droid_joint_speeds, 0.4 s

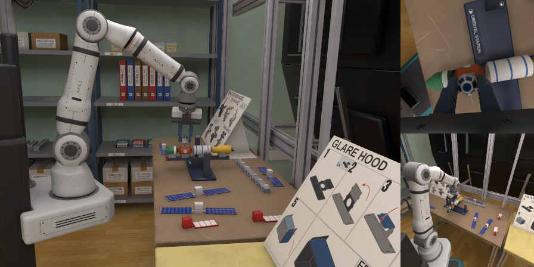R joints 21 6 118 16 56 -83, 459 -99 124, 8 21 -97, 81 -59 -6, 27. Torso joints 357. Base. Camera -297 -1170 429, 60 77 -21, 79 -61 2

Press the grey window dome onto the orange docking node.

[-0.01, 0.00, 0.02, 0.00, -0.02, 0.00, 1.00, 0.000, 0.000, 0.000, 0.000]
